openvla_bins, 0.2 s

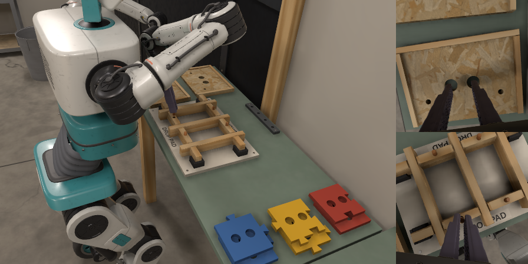R -88 -85 1146, 21 80 57, -11 60 -80, 8. L -170 -217 1391, -6 80 60, 45 56 -70, 37. Base. Camera 707, 5 -80 -60

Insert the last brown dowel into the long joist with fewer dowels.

128 130 129 128 128 128 0 128 128 128 128 128 128 73 128 128 128
